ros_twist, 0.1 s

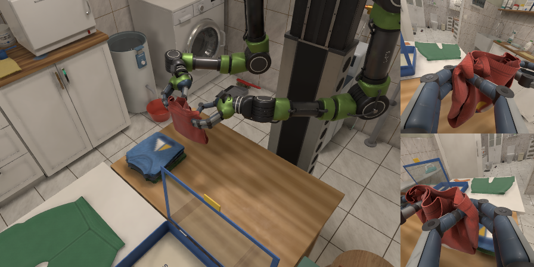R 440 -272 235, 88 41 -23, 40 -91 -10, 0, tips 0 -4 141, 12 8 145, -12 9 145. L 438 -149 235, 84 -50 -22, -48 -86 14, 0, tips 0 5 140, 12 -13 146, -12 -12 147. Base. Camera 955 412 909, -49 -52 -70, -68 73 -5

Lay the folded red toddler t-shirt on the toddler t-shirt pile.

right_twist: {linear: {x: 0.000, y: 0.000, z: 0.000}, angular: {x: 0.00, y: 0.00, z: 0.00}}
right_gripper: {position: 0.000}
right_thumb: {thumb_x: 0.000, thumb_y: 0.000, thumb_z: 0.000}
right_index: {index_x: 0.000, index_y: 0.000, index_z: 0.000}
right_middle: {middle_x: 0.000, middle_y: 0.000, middle_z: 0.000}
left_twist: {linear: {x: 0.000, y: 0.000, z: 0.000}, angular: {x: 0.00, y: 0.00, z: 0.00}}
left_gripper: {position: 0.000}
left_thumb: {thumb_x: 0.000, thumb_y: 0.000, thumb_z: 0.000}
left_index: {index_x: 0.000, index_y: 0.000, index_z: 0.000}
left_middle: {middle_x: 0.000, middle_y: 0.000, middle_z: 0.000}
cmd_vel: {linear: {x: 0.000, y: -0.163}, angular: {z: 0.00}}
